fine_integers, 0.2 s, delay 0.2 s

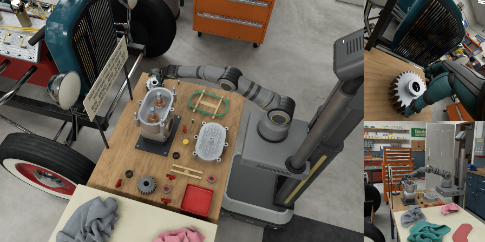R 714 -172 789, 14 -8 -99, 84 -52 16, 81, tips 13 -9 104, 20 87 105, 6 88 105. Base. Camera 273 860 2028, 15 -54 -83, -96 -28 1
71434,-17248,78869,26150,14633,1272,8060,1266,-889,10376,1974,8723,10497,566,8761,10524,0,0,0

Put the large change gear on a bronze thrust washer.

71440,-17373,78647,26154,14488,1227,8060,1262,-833,10430,1975,8724,10520,571,8741,10526,-14,5,1
